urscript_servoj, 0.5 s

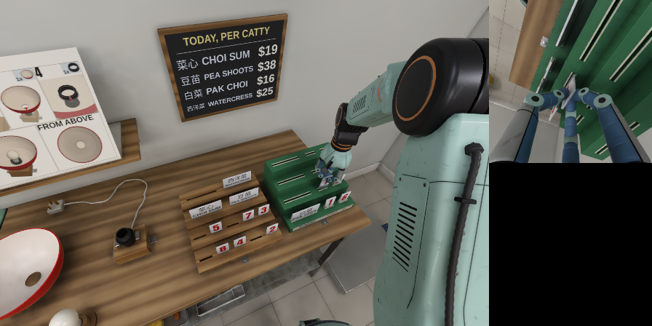R joints 20 29 101 3 44 -33, 460 -174 936, -1 0 -100, 98 18 -1, 0, tips 0 -10 146, 6 4 146, -5 4 146. Torso joints 285. Base. Head -10 48. Camera 49 196 1535, 66 -12 -74, -18 -98 0
servoj([0.3516, 0.5082, 1.7568, 0.0554, 0.7693, -0.5733])
rq_move(255)
set_thumb([0.000, -0.010, 0.146])
set_index([0.006, 0.004, 0.146])
set_middle([-0.005, 0.004, 0.146])
set_torso([0.285])
set_base([0.000, 0.000, 0.0000])
set_head([-0.1809, 0.8400])

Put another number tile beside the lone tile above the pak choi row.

servoj([0.3461, 0.5416, 1.7579, 0.0491, 0.7376, -0.5564])
rq_move(245)
set_thumb([0.000, 0.006, 0.138])
set_index([-0.010, -0.009, 0.133])
set_middle([0.010, -0.009, 0.134])
set_head([-0.1809, 0.8424])
